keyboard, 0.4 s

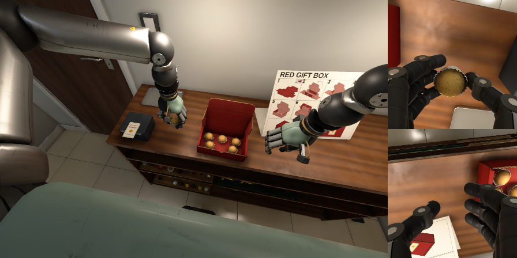R 302 473 248, -12 99 11, -97 -14 20, 31, tips 0 -25 145, 23 24 147, 0 24 147, -23 24 147. L -85 493 383, 1 100 0, -100 1 10, 33, tips 0 24 144, 23 -17 145, 0 -26 147, -23 -19 146. Base. Head 11 55. Camera 607, 0 82 57, 100 0 0

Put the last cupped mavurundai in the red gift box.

L> d65 r3 s66 e6 x15
